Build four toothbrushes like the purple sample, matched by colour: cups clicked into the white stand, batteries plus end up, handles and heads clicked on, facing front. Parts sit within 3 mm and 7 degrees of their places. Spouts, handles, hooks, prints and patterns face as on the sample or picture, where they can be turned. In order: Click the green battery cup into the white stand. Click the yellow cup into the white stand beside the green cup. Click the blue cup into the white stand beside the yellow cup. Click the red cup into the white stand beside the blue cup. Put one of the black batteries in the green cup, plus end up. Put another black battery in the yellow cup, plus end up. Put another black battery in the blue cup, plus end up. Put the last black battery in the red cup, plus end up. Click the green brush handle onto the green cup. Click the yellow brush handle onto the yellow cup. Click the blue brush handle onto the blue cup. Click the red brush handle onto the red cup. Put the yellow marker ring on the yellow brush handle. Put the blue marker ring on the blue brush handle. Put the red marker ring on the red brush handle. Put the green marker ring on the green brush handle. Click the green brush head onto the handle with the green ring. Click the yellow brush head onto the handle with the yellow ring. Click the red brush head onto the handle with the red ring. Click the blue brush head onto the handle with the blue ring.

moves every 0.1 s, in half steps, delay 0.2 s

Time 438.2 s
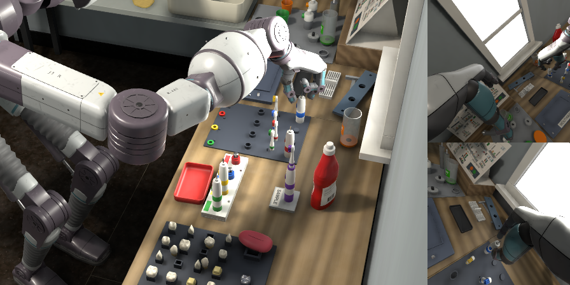C544 R546798610500600500596500528016t521533653i523584655m509555593e453736509 L553742688501600500416501554119t521513652i530370654m506370654e461762749

R500510500
hold
R500504500
hold
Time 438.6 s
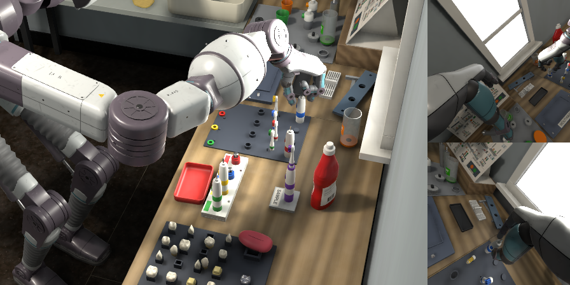C544 R546800610500600500596500528016t521533653i523584655m509555593e453737509 L553742688501600500416501554119t521513652i530370654m506370654e461762749

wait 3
Rt500502500i500497500
Rt500504500i500495500
Rt500504500i501495500
Rt500504500i501495500
Rt500503500i501495500
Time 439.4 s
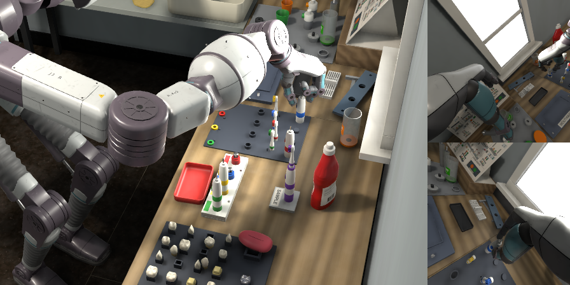C544 R546800611500600500596500528010t522536653i523579655m509555593e453737509 L553742688501600500416501554119t521513652i530370654m506370654e461762749

Rt500503500i500495500
Rt500504500i500497500
Rt500505499i500494498m500500499
Rt501512496i502487495m500499496
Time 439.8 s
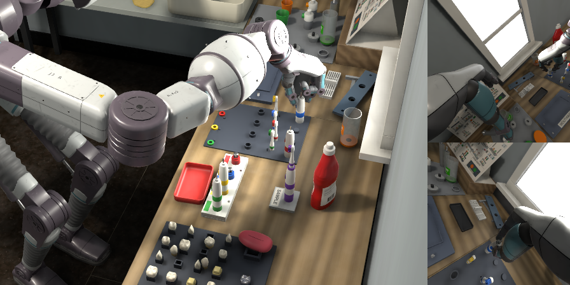C544 R546800611500600500596500528006t521538653i524576655m509555593e453737509 L553742688501600500416501554119t521513652i530370654m506370654e461762749

Rt502519494i504480493
Ri503482494m500500496
Rt502519494i503482494m500500496
Rm500500496
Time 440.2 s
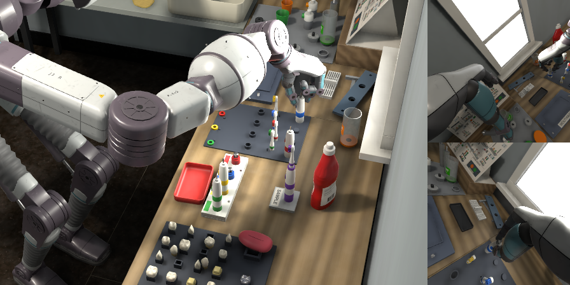C544 R546800611500600500596500528004t521539653i525574655m509554589e453737509 L553742688501600500416501554119t521513652i530370654m506370654e461762749

Rm500500496
hold
R500494500m500500496
R500478500
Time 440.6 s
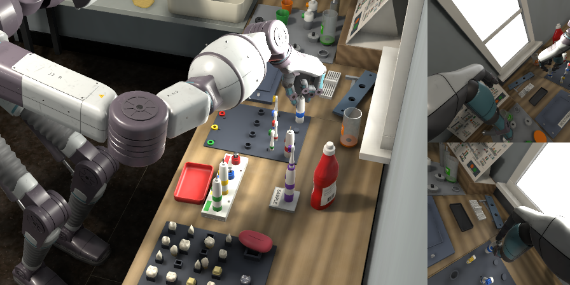C544 R546800611500600500596500528004t521540653i524574655m509554584e453737509 L553742688501600500416501554119t521513652i530370654m506370654e461762749

R498456497m500500496e500474493
R493434490500502500500e498460487
R483422478t503518494m500501498e491450472
R466426458501502502500
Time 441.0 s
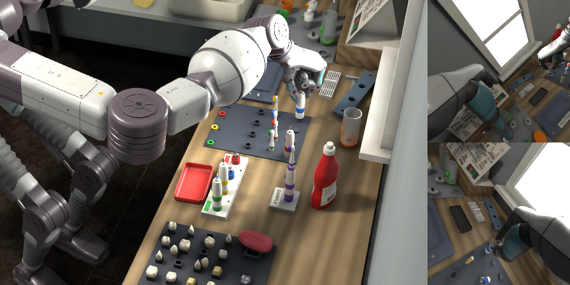C544 R545792610500600500596500527004t521540653i524574655m509554580e453732508 L553742688501600500416501554119t521513652i530370654m506370654e461762749

R450442440501502502500
R439464426501502502500e451478422
R432486419500504503500e444486419
R430498417e437496420
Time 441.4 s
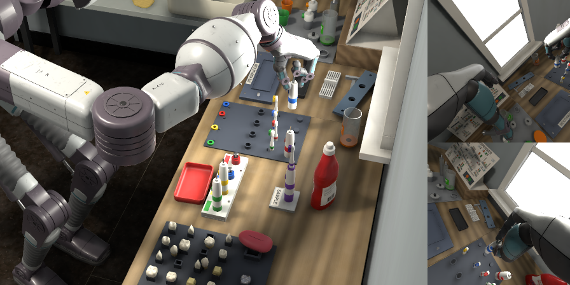C544 R534780597500600500597500525004t521540653i524574655m509555579e446726495 L553742687501600500416501554119t521513652i530370654m506370654e461762749

R429504418500502503500e434500422
R429504416500502503500e430500423
R429506416498502504500e426500425
R430504417498502504500e423498430
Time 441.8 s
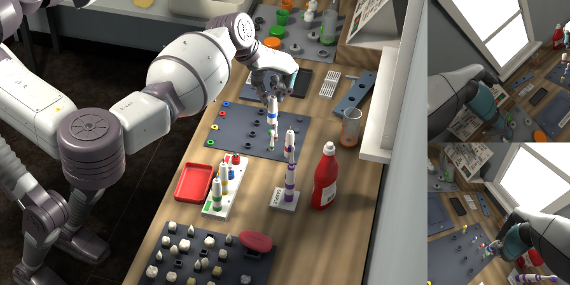C544 R522780582500600500597500524004t521540653i524574655m509555579e432725478 L553742688501600500416501554119t521513652i530370654m506370654e461762749

R429508418500502503500e418500434
R430512420500502503500e415502436
R438520427500502503500e419508446
R450526440500502503500e436508461
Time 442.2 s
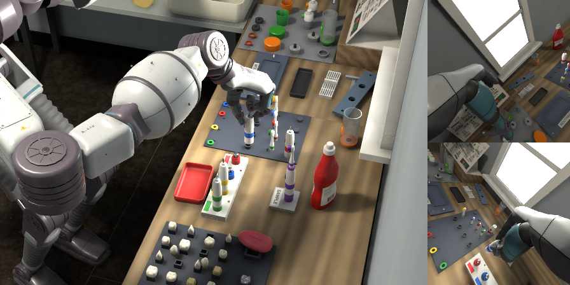C544 R506781563499600499598501522004t521540653i524574655m509555579e415725464 L553742688501600500416501554119t521513652i530370654m506370654e461762749

R464532459500502503500
R482532479t504518494m500501500
R495524494
hold
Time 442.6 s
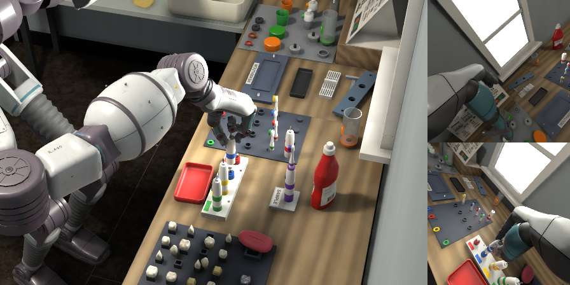C544 R499787556498600500598502521004t521540653i524574655m509555579e404728458 L553742687501600500416501554119t521513652i530370654m506370654e461762749

R500504500
hold
hold
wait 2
R499504498499498496500
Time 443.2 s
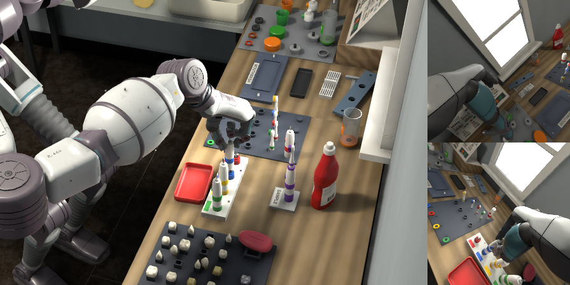C544 R499789556498600499598502521005t522540652i524574655m509556579e404729458 L553742688501600500416501554119t521513652i530370654m506370654e461762749

R498508497501496494500
R498510497
R500508500
R501508502
R500510500
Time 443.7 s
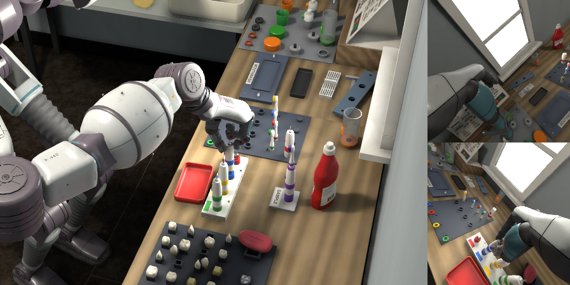C544 R499790555500600500597500523005t522540652i524574655m509556579e402731457 L553742687501600500416501554119t521513652i530370654m506370654e461762749

R500510500
R500510500
R500508500
R500506500
